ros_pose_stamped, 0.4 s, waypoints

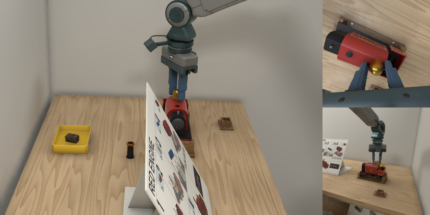R 444 -498 949, 0 0 -100, 18 -98 0, 33. Camera 975 747 1499, -33 -85 -40, -94 34 5
pose: {position: {x: 0.4437, y: -0.4981, z: 0.9487}, orientation: {x: 0.996, y: 0.089, z: -0.001, w: 0.000}}
gripper: {position: 0.0328}

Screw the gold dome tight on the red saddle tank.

pose: {position: {x: 0.4435, y: -0.4983, z: 0.9488}, orientation: {x: 0.950, y: 0.312, z: -0.001, w: 0.001}}
gripper: {position: 0.0128}
